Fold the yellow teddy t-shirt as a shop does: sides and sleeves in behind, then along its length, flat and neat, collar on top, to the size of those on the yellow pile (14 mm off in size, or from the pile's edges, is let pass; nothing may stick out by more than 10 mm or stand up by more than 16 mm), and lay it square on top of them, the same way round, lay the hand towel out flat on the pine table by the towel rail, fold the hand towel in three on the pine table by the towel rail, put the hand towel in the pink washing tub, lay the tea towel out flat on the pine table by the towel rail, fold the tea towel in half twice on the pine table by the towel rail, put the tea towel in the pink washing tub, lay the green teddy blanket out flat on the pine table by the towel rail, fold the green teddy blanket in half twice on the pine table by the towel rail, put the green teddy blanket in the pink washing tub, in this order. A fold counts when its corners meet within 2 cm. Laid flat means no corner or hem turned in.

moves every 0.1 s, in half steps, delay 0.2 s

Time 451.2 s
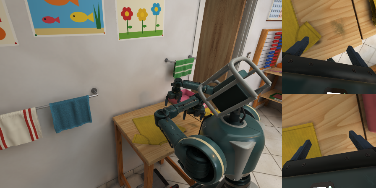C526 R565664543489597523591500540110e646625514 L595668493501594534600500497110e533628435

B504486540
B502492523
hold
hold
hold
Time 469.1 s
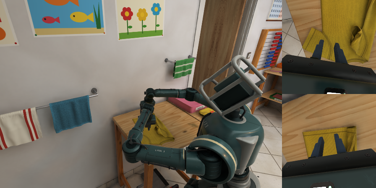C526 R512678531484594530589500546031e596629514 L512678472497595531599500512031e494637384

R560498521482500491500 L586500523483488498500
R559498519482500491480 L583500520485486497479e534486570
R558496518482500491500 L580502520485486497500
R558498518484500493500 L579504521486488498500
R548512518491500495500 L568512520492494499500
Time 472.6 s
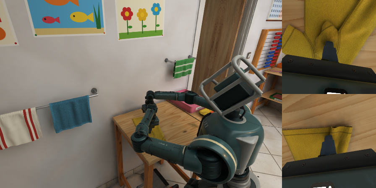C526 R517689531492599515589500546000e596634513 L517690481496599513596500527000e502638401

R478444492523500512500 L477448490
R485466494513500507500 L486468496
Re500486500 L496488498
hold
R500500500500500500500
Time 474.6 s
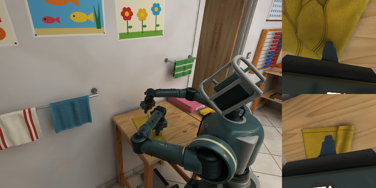C526 R512678530484594530589500546000e596628514 L533691475496599513596500528000e502640400

L524500504
L524500504
L524500504
L522500502
L522500502
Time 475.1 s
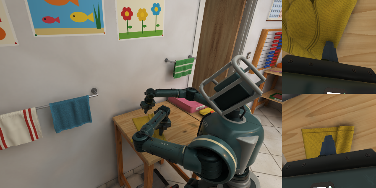C526 R512678530484594530589500546000e596628514 L539691476496599513596500528000e504641403

L522500502
L514500502
hold
hold
hold
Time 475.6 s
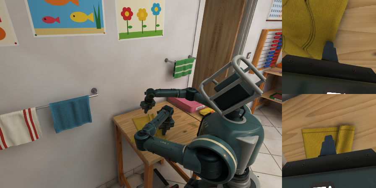C526 R512678530484594530589500546000e596628514 L544691476496599513596500528000e506641406

hold
L497490503
L494480502
L491474502
L488478502
L475486504
L460494504e487490484
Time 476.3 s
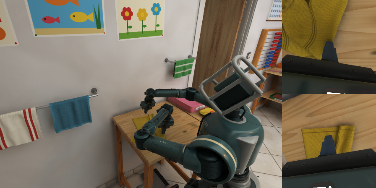C526 R512678530484594530589500546000e596628514 L543688477496599513596500527000e506639406

L451500506e487490484
L454502506
L473512504
L490522500
L499528498
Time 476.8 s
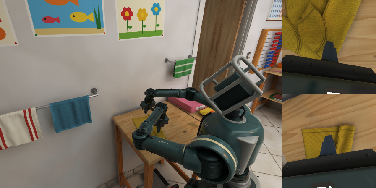C526 R512678530484594530589500546000e596628514 L533686478496599513596500527000e504637403

L503524500
L510514502
L520506502
L524502504
L524500504
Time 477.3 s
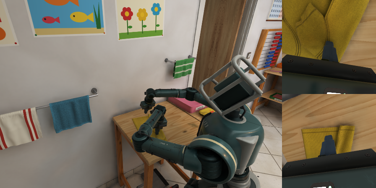C526 R512678530484594530589500546000e596628514 L533692478496599513596500527000e504640404

L524500504
L524500504
L524500504
L524500504
L524500504
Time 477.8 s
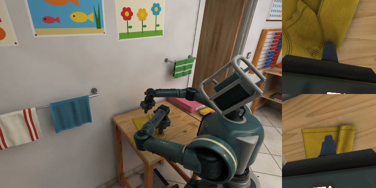C526 R512678530484594530589500546000e596628514 L539692479496599513596500528000e506641406

L524500504
L524500504
L524500504
L522500505
L521496504
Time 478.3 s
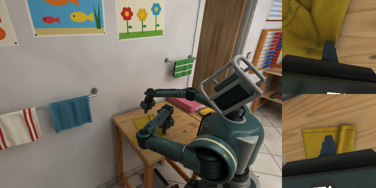C526 R512678530484594530589500546000e596628514 L545692480496599513596500528000e509641409

L513482503
L506468501
L500460500
L500462500
L500476500e497484500
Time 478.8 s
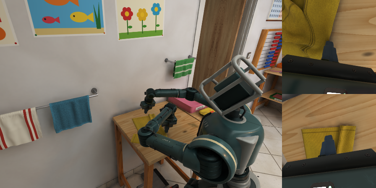C526 R512678530484594530589500546000e596628514 L549688481496599513596500528000e511640412

Le500488503
L500500500
hold
L497500497
L478508479
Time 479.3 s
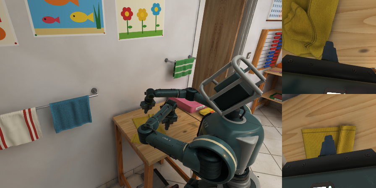C526 R512678530484594530589500546000e596629514 L549683481496599513596500528000e510636412

L457514460
R500500500 L447516450
L452516454
L472520471
L490524490
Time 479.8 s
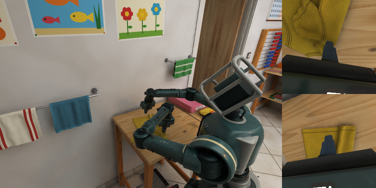C526 R512678530484594530589500546000e596628514 L542685474496599514596500527000e504638404

L498526501
L501524502
L510516502
L518506503
L522500505
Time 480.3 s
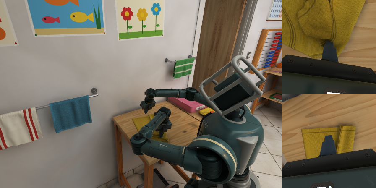C526 R512678530484594530589500546000e596628514 L538691470496599513596500527000e502642400

L524500504
L522500505
L525500506
L523500507
L522500505
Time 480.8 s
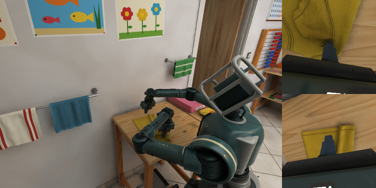C526 R512678530484594530589500546000e596628514 L544692472496599513596500527000e504642403

L522500505
L524500504
L525500506
L523500507
L522500505
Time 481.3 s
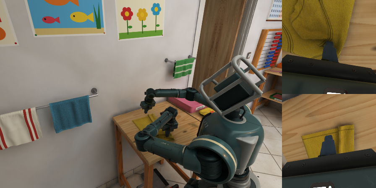C526 R512678530484594530589500546000e596628514 L550692473496599513596500528000e507643407

L522498505e508490514
L513484507e507486512
L505466509e506484511
L498458510e499476506
L498460510e499476506
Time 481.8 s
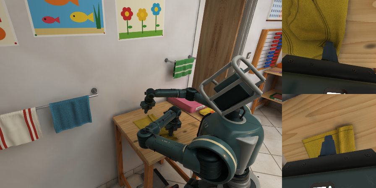C526 R512678530484594530589500546000e596628514 L556691475496599513596500528000e510641411

L499476506
L501492502
hold
hold
R528500493499496498500 L473496486504498492500
R554498485495494497500 L447492473506494485500
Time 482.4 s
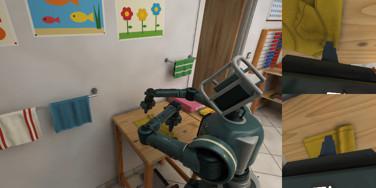C526 R512678530484594530589500546000e596629514 L555683477496599513596500528000e510637412

R566496483493492495500 L434492466509490482500
R565498481492490496500 L435492467509490482500
R566498483492492496500 L435490467509490482500
R566498477491492495500 L438492468507490484500
R562502453486492498500 L448502470509488482500
